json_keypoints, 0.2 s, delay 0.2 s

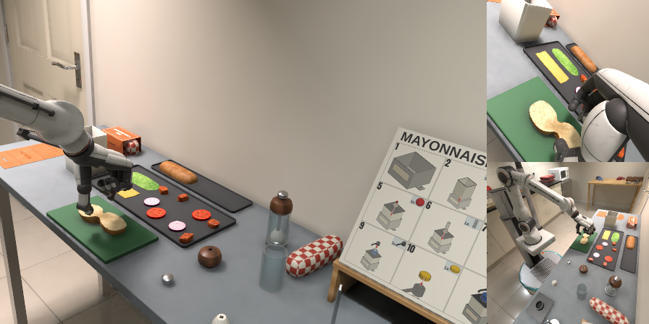R 500 251 69, 1 0 -100, 86 51 1, 38, tips 21 25 166, 21 107 167, 9 62 106, -14 57 94, -30 56 85. Base. Camera 176 -710 632, 57 72 -40, 80 -59 8
{"arm": {"points": [499.2, 250.3, 188.8, 474.9, 235.6, 68.6, 524.9, 265.4, 68.9], "thumb": [20.9, 25.3, 166.2], "index": [21.2, 107.4, 167.2], "middle": [9.1, 62.2, 105.8], "ring": [-14.0, 57.4, 93.8], "little": [-30.3, 55.5, 84.5]}, "base": [0.0, 0.0, 0.000]}

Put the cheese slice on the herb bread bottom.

{"arm": {"points": [537.9, 310.4, 197.8, 520.6, 288.4, 78.5, 565.7, 308.7, 78.5], "thumb": [22.5, 30.8, 159.8], "index": [23.0, 101.5, 159.4], "middle": [9.1, 62.2, 104.9], "ring": [-14.1, 57.5, 93.8], "little": [-29.9, 55.4, 84.6]}, "base": [0.0, 0.1, 0.000]}
